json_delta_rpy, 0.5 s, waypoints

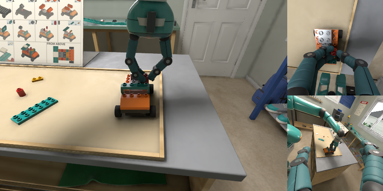R 289 -242 407, 45 86 -23, 84 -33 43, 126, tips 0 -75 146, 12 74 147, -12 74 147. L 493 26 89, 1 4 -100, 7 -100 -4, 4, tips 0 11 145, 12 -11 147, -12 -10 146. Base. Head 5 35. Camera 195 8 240, 81 7 -58, 9 -100 0

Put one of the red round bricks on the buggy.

{"right": {"position": {"x": 0.1, "y": -0.1, "z": 0.0}}, "left": {"position": {"x": 0.4, "y": -0.8, "z": -3.4}, "rotation": {"roll": 0.0, "pitch": 0.1, "yaw": 0.0}, "grip": 0.00, "thumb": {"thumb_x": 0.0, "thumb_y": -9.9, "thumb_z": -4.2}, "index": {"index_x": 0.0, "index_y": 9.8, "index_z": -3.9}, "middle": {"middle_x": 0.0, "middle_y": 7.8, "middle_z": -3.3}}, "base": {"forward": 0.1, "left": 0.1, "turn_left": 0.0}}
